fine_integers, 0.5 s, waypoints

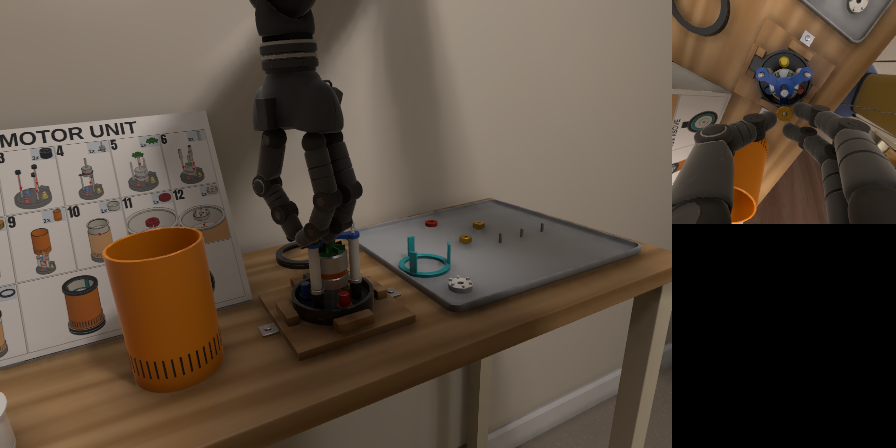R 542 -12 136, 0 -1 -100, -99 -12 0, 13, tips 0 -21 175, 15 21 178, -15 9 175. Base. Camera 163 308 307, 68 -66 -32, -71 -70 -7
54214,-1193,13554,23467,-20818,51,1327,0,-2101,17521,1517,2058,17817,-1517,894,17517,0,0,0

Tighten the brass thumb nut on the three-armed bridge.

53875,-1428,13650,28074,-13946,-22,1923,0,-2146,17628,1517,1997,17819,-1517,1927,17788,7,-2,0
